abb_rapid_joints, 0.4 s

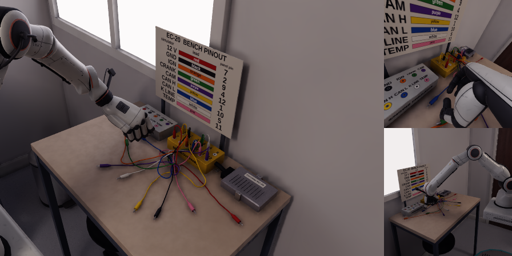R joints -31 44 90 143 -62 -17, 707 204 49, 29 9 -95, 29 -96 0, 4, tips 25 48 154, 26 86 157, 8 61 105, -14 57 94, -31 56 84. Torso joints 582. Base. Camera 57 -570 778, 65 51 -57, 65 -76 6
MoveAbsJ [-30.5,43.9,90.5,143.2,-62.3,-17.0], vmax, fine, tool0;
g_MoveTo 3.8;
Set_thumb [24.5,48.4,154.2];
Set_index [25.8,85.6,156.6];
Set_middle [8.5,61.4,104.9];
Set_ring [-13.7,57.0,93.8];
Set_little [-30.6,55.8,84.4];
Set_torso [582.2];
Set_base [0.0,0.0,0.0];

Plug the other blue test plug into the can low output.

MoveAbsJ [-30.0,43.0,96.2,128.2,-52.5,-11.5], vmax, fine, tool0;
g_MoveTo 11.0;
Set_thumb [24.5,42.9,155.2];
Set_index [24.8,90.0,156.9];
Set_middle [8.3,61.5,105.2];
Set_ring [-13.7,56.8,93.2];
Set_little [-30.3,55.9,84.4];
Set_base [0.0,-0.2,0.0];
